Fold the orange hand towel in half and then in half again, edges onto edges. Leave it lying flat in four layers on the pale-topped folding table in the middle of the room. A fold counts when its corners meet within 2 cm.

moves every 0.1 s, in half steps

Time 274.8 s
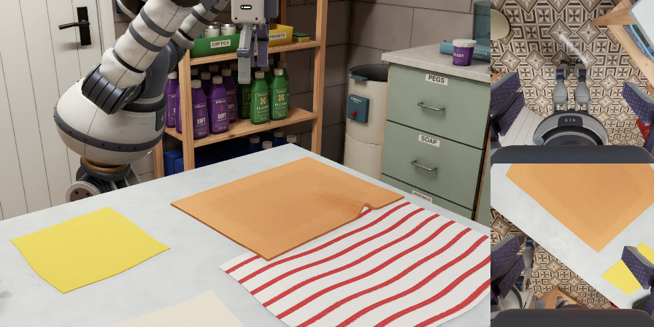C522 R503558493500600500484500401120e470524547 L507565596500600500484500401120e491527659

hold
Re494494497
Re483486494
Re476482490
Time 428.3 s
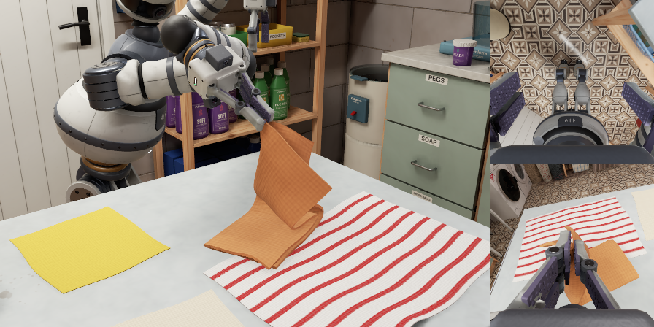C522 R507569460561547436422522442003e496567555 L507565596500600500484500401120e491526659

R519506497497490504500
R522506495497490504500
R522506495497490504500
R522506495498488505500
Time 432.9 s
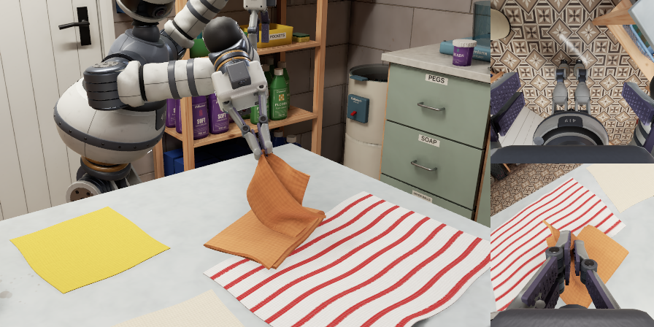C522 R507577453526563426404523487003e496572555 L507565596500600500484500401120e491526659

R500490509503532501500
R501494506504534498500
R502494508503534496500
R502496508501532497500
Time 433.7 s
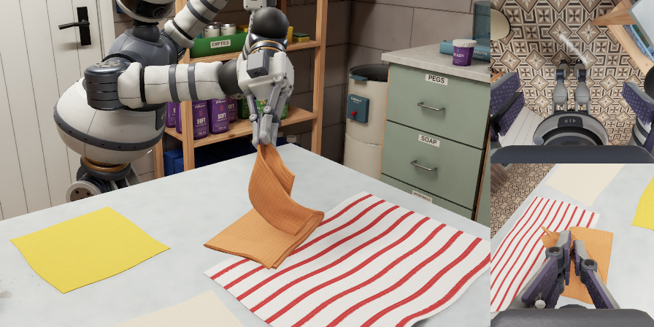C522 R508575456492563422409528531003e496575555 L507565596500600500484500401120e491526659

R500498500
hold
R500500500500500500500
hold
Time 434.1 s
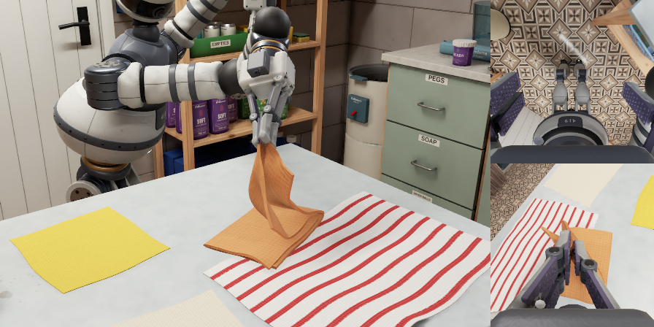C522 R508575456492563422409528532003e496575555 L507565596500600500484500401120e491526659

hold
hold
hold
hold
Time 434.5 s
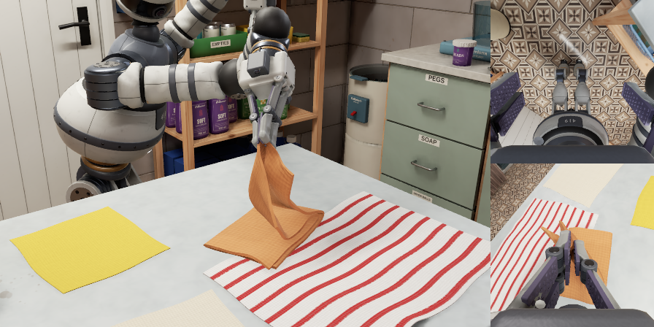C522 R508575456492563422409528532003e496575555 L507565596500600500484500401120e491526659

hold
hold
hold
hold
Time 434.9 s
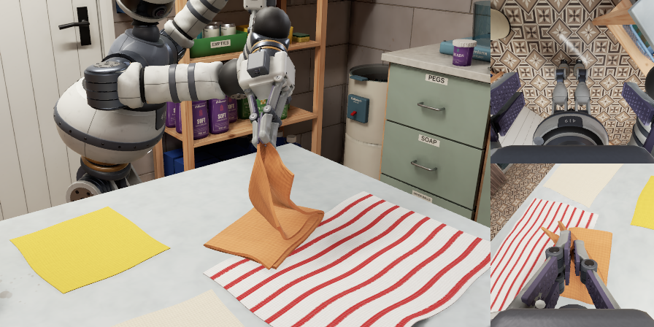C522 R508575456492563422409528532003e496575555 L507565596500600500484500401120e491526659

hold
hold
hold
hold
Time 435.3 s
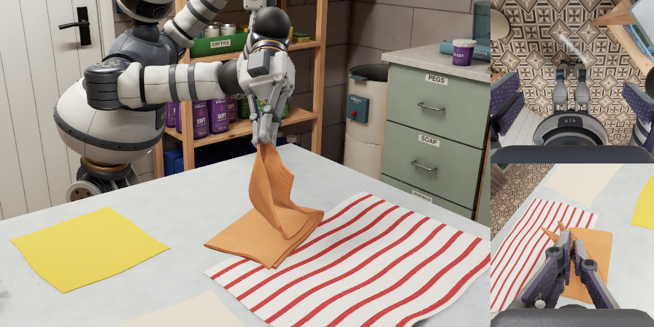C522 R508575456492563422409528532003e496575555 L507565596500600500484500401120e491526659

hold
hold
hold
R503508494502500499500
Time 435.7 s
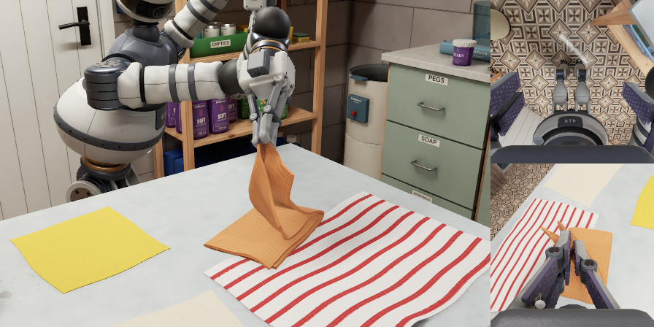C522 R508575456492563422409528532003e496575555 L507565596500600500484500401120e491526659

R506516485504500495500
R505520479506498494500
R505520479506498494500
R506520481507498496500
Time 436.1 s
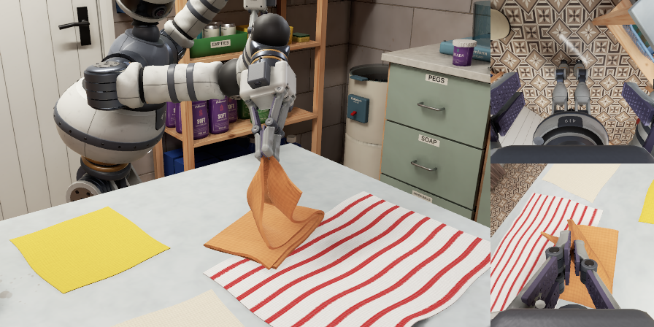C522 R509579451495566425410530532003e496575552 L507565596500600500484500401120e491526659

R504518482507498496500
R501520481507498496500
R499520482509498495500
R497522481511500496500e496498472
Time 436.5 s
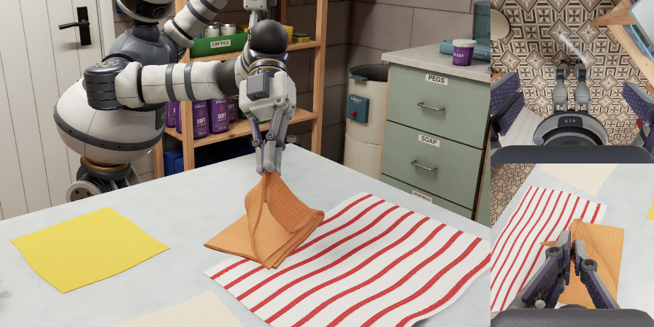C522 R509583448497570429410530533003e496573547 L507565596500600500484500401120e491526659

R495520482511500496500
R495520482511498499500
R497518486511498499500
R500510491
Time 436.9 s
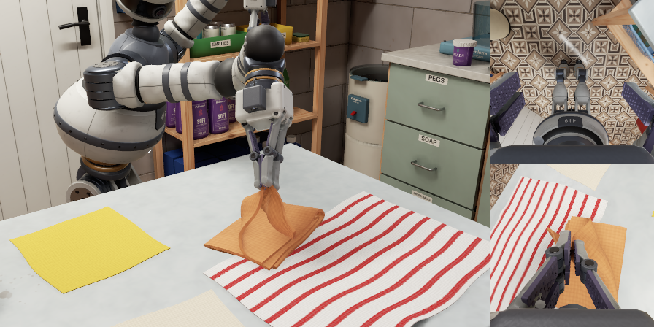C522 R508587444499576435411528534003e495572541 L507565596500600500484500401120e491526659

hold
R500500500
hold
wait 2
R500486512493500499500
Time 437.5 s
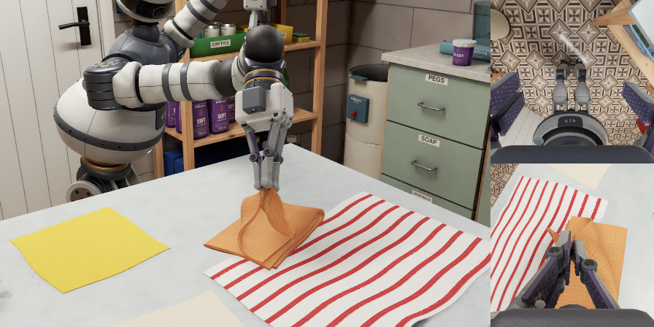C522 R508588444499576435411529535003e494572541 L507565596500600500484500401120e491526659

R498472526486500499500
R498464533484500500500
R499464532485498501500e505512543
R499468528486488503500e503510539
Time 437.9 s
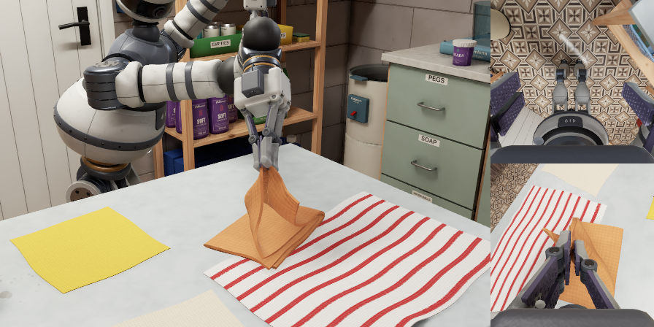C522 R508581450501569427410532530003e496573550 L507565596500600500484500401120e491526659

R499472523489478504500e501500536
R499476519491470505500e499490528
R496482514492468507500
R497484511492468507500
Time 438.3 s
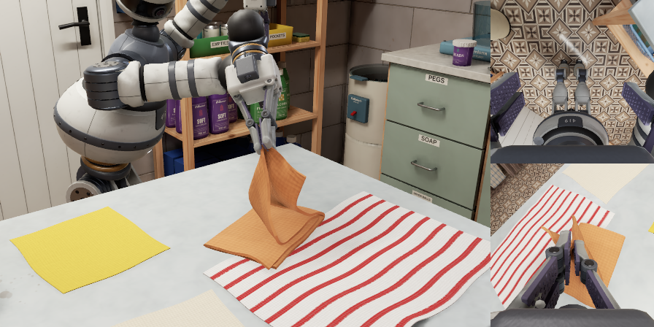C522 R508576454513563424405530509003e496572557 L507565596500600500484500401120e491526659

R500484512493466508500
R500484512491468509500
R500486512490468508500e499492510
R498486513488468507500e499496507
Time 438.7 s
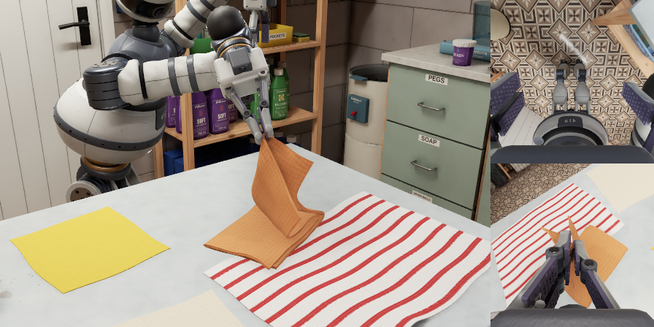C522 R508573456527560425404525487003e496569560 L507565596500600500484500401120e491526659

R499484510487468505500e499494503
R500484509486468503500
R502486508488468502500
R507490505489466501500
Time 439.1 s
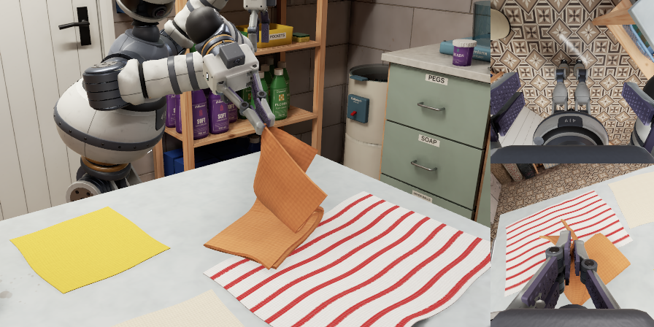C522 R508569459545553428411519459003e495567560 L507565596500600500484500401120e491526659

R514492501493466499500
R524494498495466498500
R529496495495468498500e499492464
R532498492497474499500
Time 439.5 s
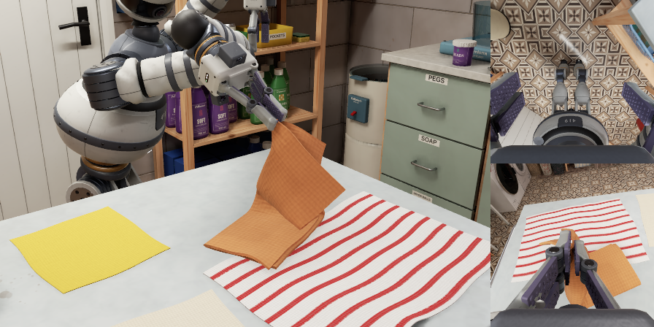C522 R511568459559550437422517440003e495564554 L507565596500600500484500401120e491526659

R532502487499480503500
R520502491
hold
hold
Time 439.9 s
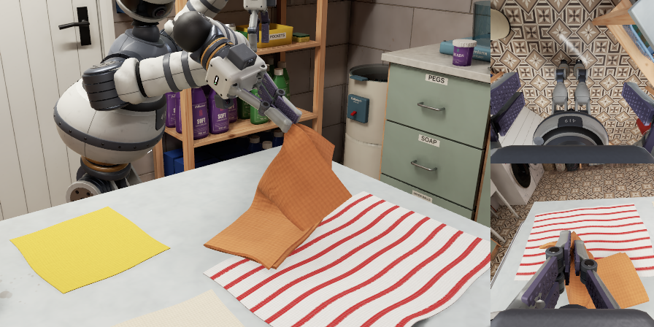C522 R517568457566550444429516431003e494563550 L507565596500600500484500401120e491526659

hold
R500500500500498500500
hold
hold
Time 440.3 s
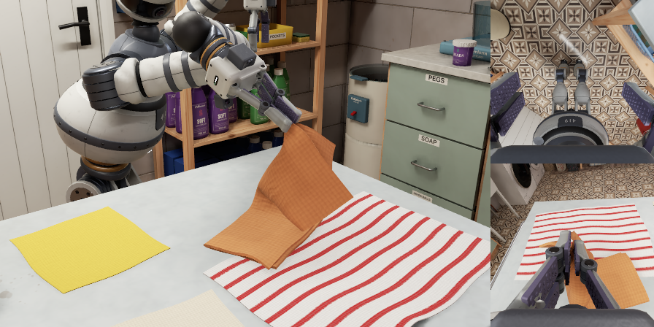C522 R517568457566550444430516431003e494563550 L507565596500600500484500401120e491526659

hold
hold
hold
hold
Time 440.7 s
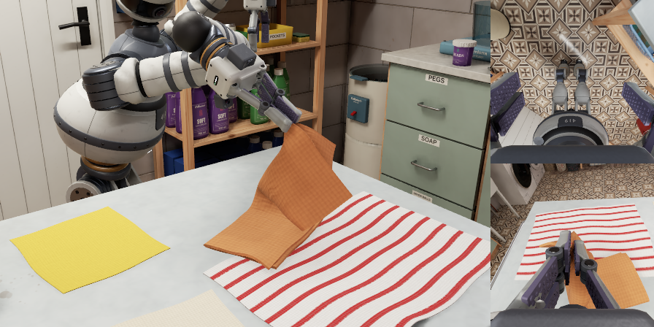C522 R517568457566550444430516431003e494563550 L507565596500600500484500401120e491526659

hold
hold
R500502500
R499510503498502501500
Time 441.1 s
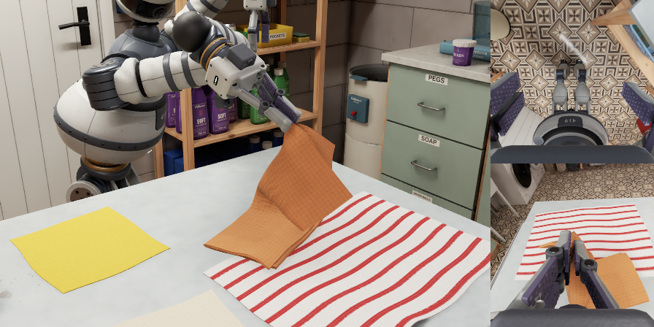C522 R516568457566550444430516431003e494563550 L507565596500600500484500401120e491526659

R499520503499506503500
R494520501501516506500
R489514501505524509500
R487508501504530511500
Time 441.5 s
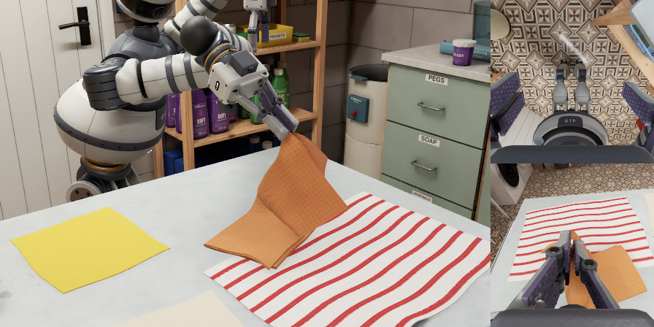C522 R515572457558553438422514439003e495566554 L507565596500600500484500401120e491526659

R487506501504532511500e504522523
R487506498503532510500
R487506498501532506500
R489504497502534504500
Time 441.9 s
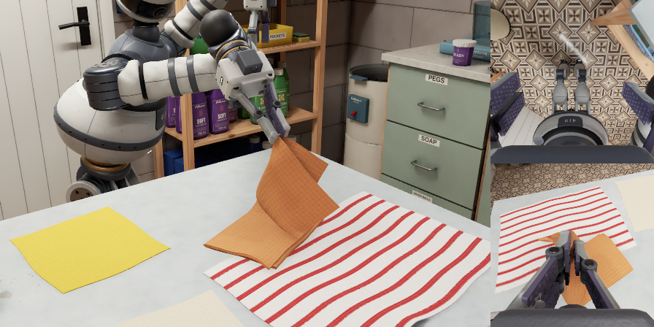C522 R512573457538558428409509459003e496570559 L507565596500600500484500401120e491526659

R492504498504534500500
R495502498507532496500
R495502498508532493500e502510495
R495504496507532492500
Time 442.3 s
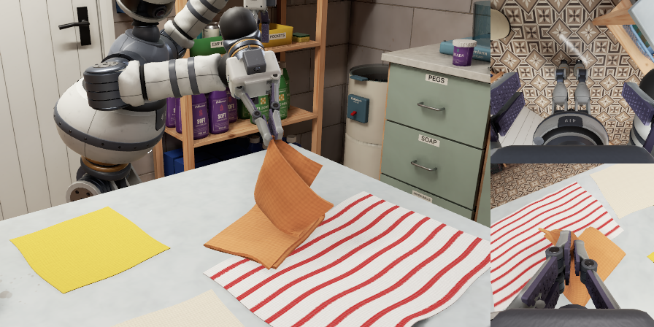C522 R511574457523561424403512480003e496572559 L507565596500600500484500401120e491526659

R495506496506532490500
R495502496503532489500
R496502497503532489500
R496504497502532492500
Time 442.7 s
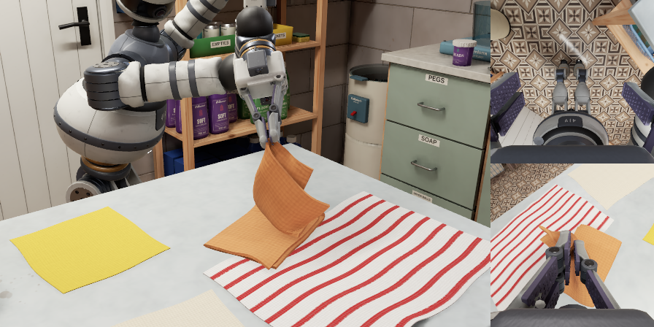C522 R510574456507563422402520507003e496573558 L507565596500600500484500401120e491526659

R495504496501532490500e502514483
R495504496499532489500
R496504497498528492500
R499500498498518496500
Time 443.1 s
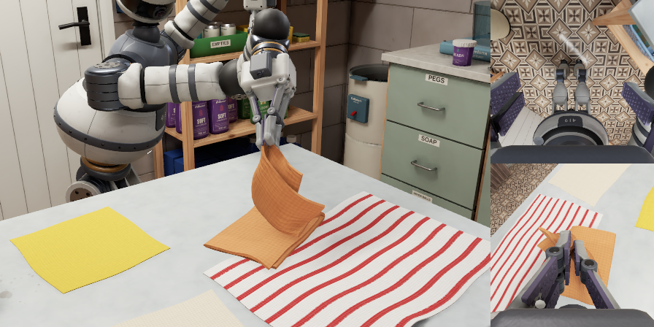C522 R509575455495563422407526527003e497576555 L507565596500600500484500401120e491527659

R500502500
R500502500
hold
hold
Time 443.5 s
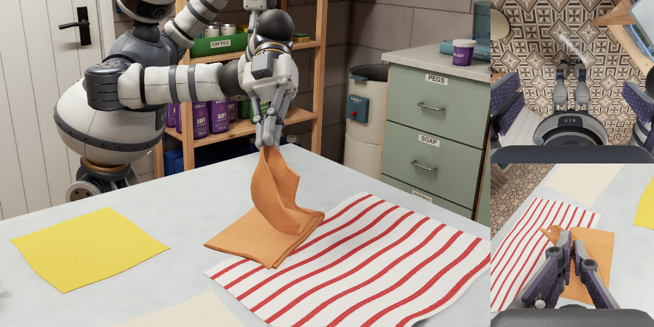C522 R509575455492562422409527531003e496576554 L507565596500600500484500401120e491527659

hold
hold
hold
hold
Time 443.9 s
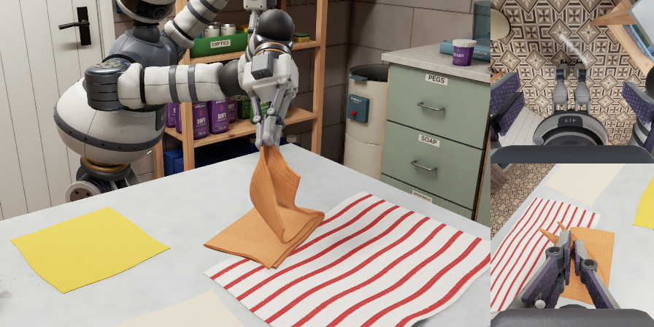C522 R509575455492562422409527531003e496576554 L507565596500600500484500401120e491527659

hold
hold
hold
hold
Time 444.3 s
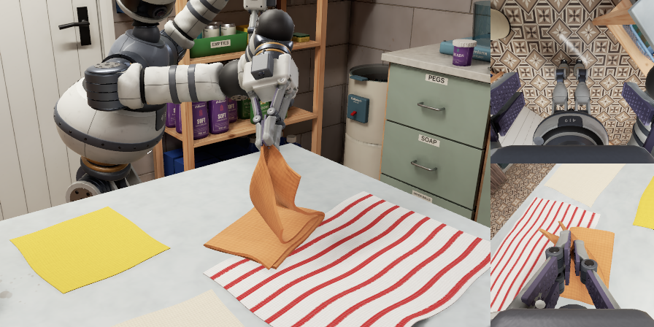C522 R509575455492562422409527531003e496576554 L507565596500600500484500401120e491527659

hold
hold
hold
hold
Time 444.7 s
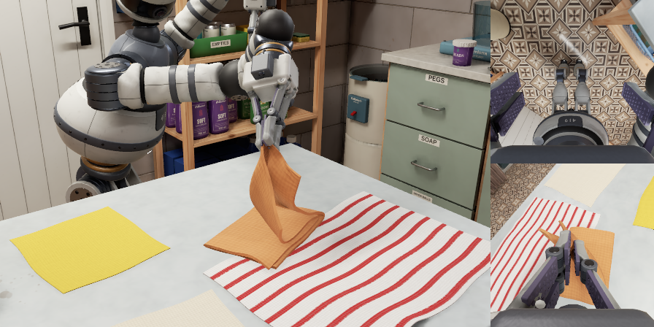C522 R509575455492562422409527531003e496576554 L507565596500600500484500401120e491527659

hold
hold
hold
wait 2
R511502496500500496500
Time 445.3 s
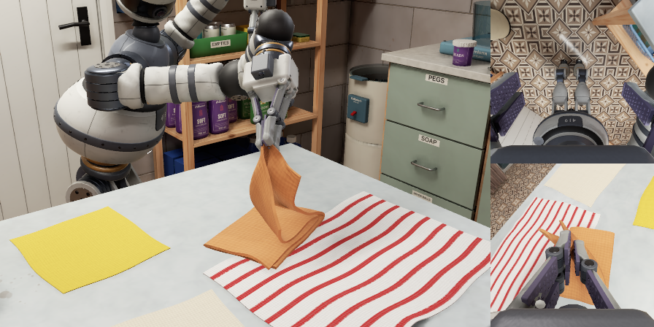C522 R509575455492562422409527531003e496576554 L507565596500600500484500401120e491527659

R520504491498498492500
R523508487500498491500
R522510486501498493500
R515512485501498493500
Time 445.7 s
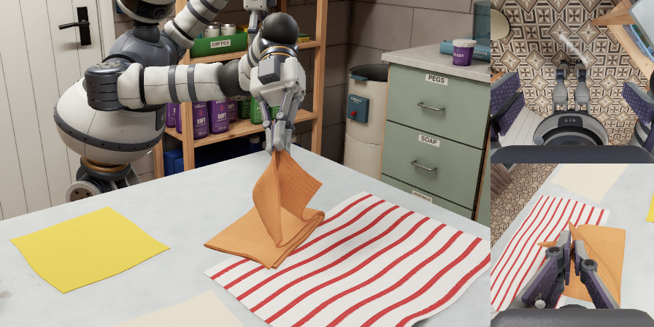C522 R514577453496562422410532530003e496575552 L507565596500600500484500401120e491527659

R507518484503496494500
R502522483506498494500
R498520483507498496500e498500480
R495520482510498497500e498498476
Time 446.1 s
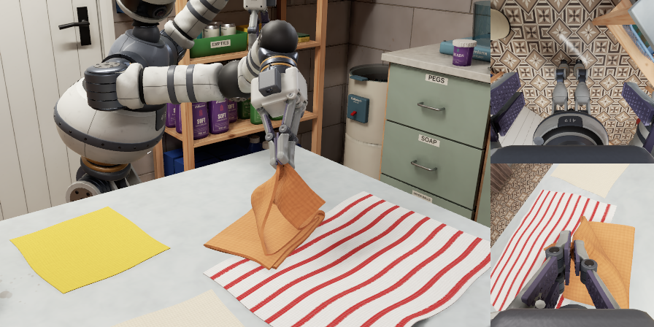C522 R514581450499565424411534530003e496576549 L507565596500600500484500401120e491526659

R491520484512500498500
R489522483513500499500
R489518483513500499500
R489518483513500499500
